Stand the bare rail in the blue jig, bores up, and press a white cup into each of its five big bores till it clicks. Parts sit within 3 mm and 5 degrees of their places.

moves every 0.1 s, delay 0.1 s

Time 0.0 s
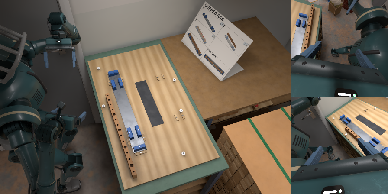C555 R421738398512561578599500485110e400766315 L402727451503569427402486483110e396752533

hold
R500497500 L500497500
R500491500e500491500 L500491500e500491500
R500483500e500483500 L500483500e500483500
R500476500e500476499 L500476500e501476500
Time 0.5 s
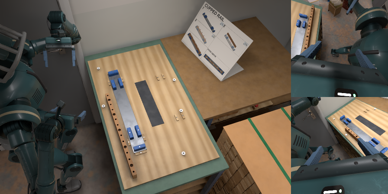C555 R421735398512561578599501485110e400764315 L402724451503569427402486483110e396750533

R500475500e500474498 L500475500e501476499
R500477500e500476499 L500476500e501477499
R500479500e500479500 L500479500e500479500
R500480500e500480500 L500480500e500480501
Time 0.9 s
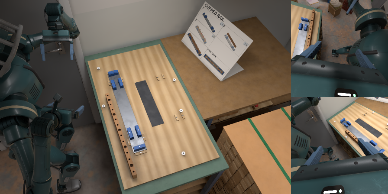C555 R421723398512561578599500485110e400751315 L402713451503569427402486483110e397738532

R500484500e500485501 L500484500e499483501
R500491500e500493503 L500491500e498490501
hold
hold
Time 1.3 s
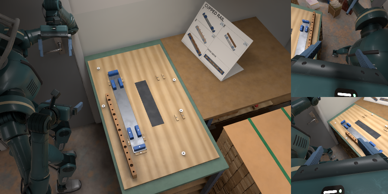C555 R421719398512561578599500485110e400747315 L402708451503569427402486483110e396733533

hold
hold
hold
B501498499
B502495496
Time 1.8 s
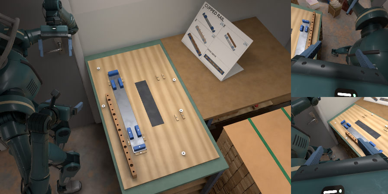C555 R421719398512561578599500485110e400748315 L402708451503569427402486483110e396733533

B504490493
B506485490
B509481487
B510477483
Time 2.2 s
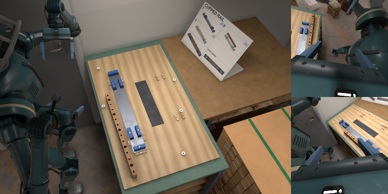C555 R424719391514561578598500482110e401748309 L406708444501569427402486486110e403733526

B511473481
B512470479
B514467477
B515465475
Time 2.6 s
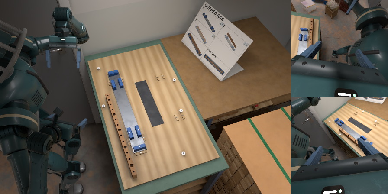C555 R430719375519561577597500476110e402747295 L416708430497569427401486492110e417733512

B516463474
B516462473
B516461472
B516461472
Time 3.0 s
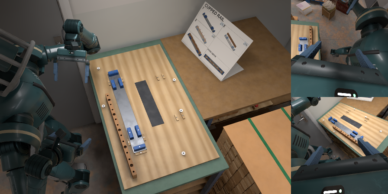C555 R435719357524561575595500469110e402748281 L425708413492569428401486499110e430733497

B516461473
B516462474
B515464475
B514466476
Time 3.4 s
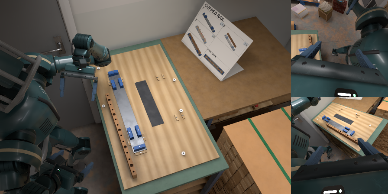C555 R441719333531561573592500461110e401748258 L436708389485569429401486507110e450733470

B513469477
B512472479
B510475482
B509479485
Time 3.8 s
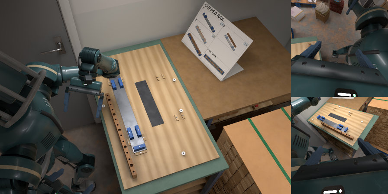C555 R443719318535561571590500456110e399748247 L441708375481569430402486513110e459733457

B507483488
B506487491
B504492495
hold
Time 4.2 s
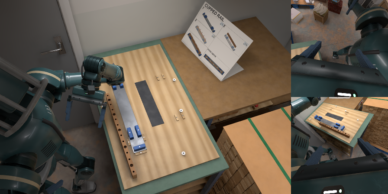C555 R444719309537561570588500453110e397748239 L444708366479569431402486516110e465733446

hold
hold
hold
hold
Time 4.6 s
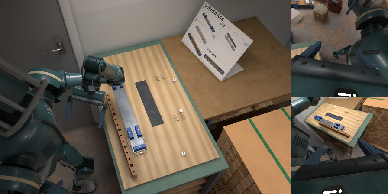C555 R444719309537561570588500453110e397748238 L444708366479569430402486516110e465733445

hold
hold
L503508506500499500460
L506518513500497499460
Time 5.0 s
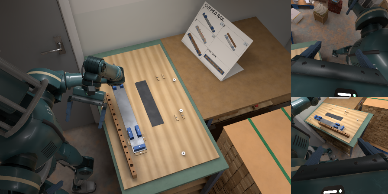C555 R444719309537561570588500453110e397747238 L444709366479569430402486516110e465733445

L510528522499495498460
L512535527499494498460
L513539529499493498462
L514540530499492498500
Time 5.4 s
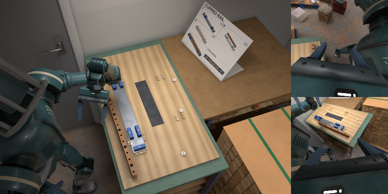C555 R444719309537561570588500453110e397748238 L449723377487568428401489507070e456748459

L514540530499491498500
L514541530500490498500e456534534
L514540530500491497500e452531530
L514540530500491497500
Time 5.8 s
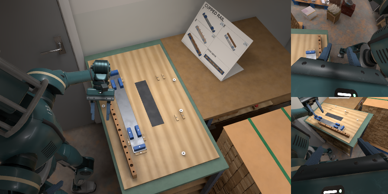C555 R444719309537561570588500453110e397748238 L455740390499567426400493494050e437763474

L514540530499490497500
L514541530499490497500
L514541529499491498500
L513542528499491498500e447519505
